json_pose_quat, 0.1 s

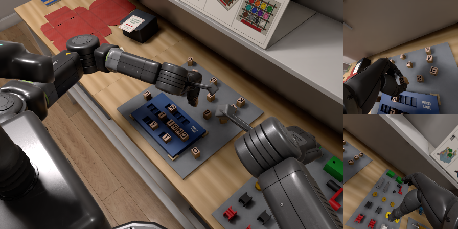R 434 -211 1032, 0 0 -100, 100 0 0, 96, tips 15 -12 123, 21 106 124, 4 106 125, -13 107 122, -28 104 102. L 506 150 870, 1 0 -100, -87 -49 -1, 9, tips 15 -29 124, 16 -62 125, 7 -44 64, -10 -41 57, -22 -41 52. Base. Camera 115 -338 1612, 32 52 -79, 77 -63 -11
{"right": {"position": [0.434, -0.211, 1.032], "rotation": [0.001, -0.707, -0.707, 0.001], "gripper": 0.096, "thumb": [0.015, -0.012, 0.123], "index": [0.021, 0.106, 0.124], "middle": [0.004, 0.106, 0.125], "ring": [-0.013, 0.107, 0.122], "little": [-0.028, 0.104, 0.102]}, "left": {"position": [0.506, 0.150, 0.870], "rotation": [0.004, -0.864, 0.504, -0.004], "gripper": 0.009, "thumb": [0.015, -0.029, 0.124], "index": [0.016, -0.062, 0.125], "middle": [0.007, -0.044, 0.064], "ring": [-0.010, -0.041, 0.057], "little": [-0.022, -0.041, 0.052]}, "base": [0.000, 0.000, 0.000]}

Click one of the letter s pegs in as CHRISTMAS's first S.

{"left": {"position": [0.450, 0.169, 0.866], "rotation": [-0.003, -0.780, 0.626, -0.001], "gripper": 0.000, "thumb": [0.016, -0.037, 0.122], "index": [0.016, -0.055, 0.123], "middle": [0.007, -0.045, 0.062], "ring": [-0.011, -0.042, 0.056], "little": [-0.021, -0.041, 0.051]}}
